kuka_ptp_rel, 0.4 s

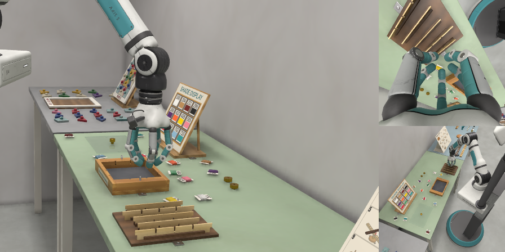R joints 26 47 93 0 40 -129, 579 -246 1018, 0 0 -100, -24 97 0, 30, tips 0 -25 146, 21 -7 146, 13 18 146, -13 18 146, -21 -7 146. Torso joints 878. Base. Camera 628 -1532 1394, 4 98 -21, 100 -3 6

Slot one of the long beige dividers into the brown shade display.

PTP_REL {A1 -0.15, A2 5.38, A3 -5.54, A4 -0.21, A5 -0.10, A6 -2.39}
GRIP(23.3)
SET_thumb({thumb_x 0.0, thumb_y -1.8, thumb_z 3.6})
SET_index({index_x 10.7, index_y -3.5, index_z 5.8})
SET_middle({middle_x 6.2, middle_y 9.3, middle_z 5.8})
SET_ring({ring_x -6.2, ring_y 9.3, ring_z 5.8})
SET_little({little_x -10.4, little_y -3.8, little_z 5.9})
